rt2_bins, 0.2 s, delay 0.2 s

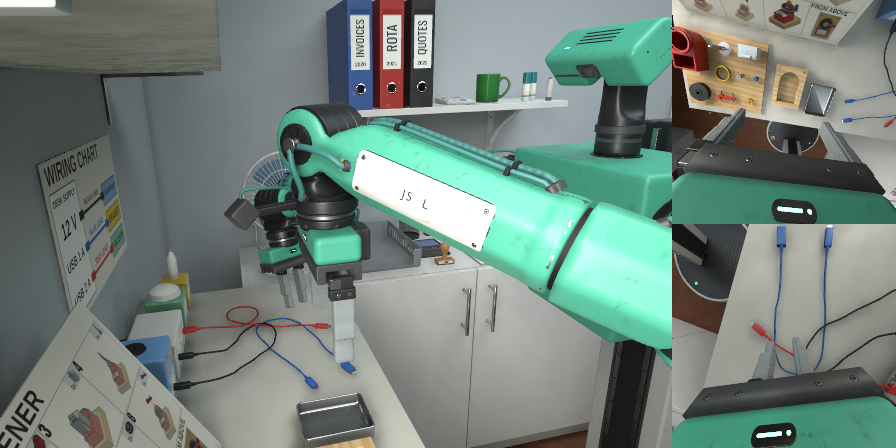R 605 -219 79, -11 21 -97, 85 52 2, 25. L 622 213 257, 0 0 -100, 0 -100 0, 110. Base. Camera 720 684 523, -21 -93 -29, -97 23 -3

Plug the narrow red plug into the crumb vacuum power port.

0 114 127 121 137 138 175 197 128 128 128 128 128 128 0 128 128 128
